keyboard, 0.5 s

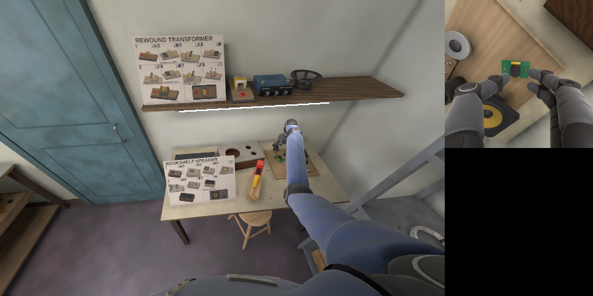R 447 892 831, 0 100 1, -68 0 73, 35, tips 0 -29 176, 15 27 178, -15 28 178. Base. Head -5 45. Camera 1751, 0 71 70, 100 0 0

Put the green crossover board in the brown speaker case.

> d1 f3 w1
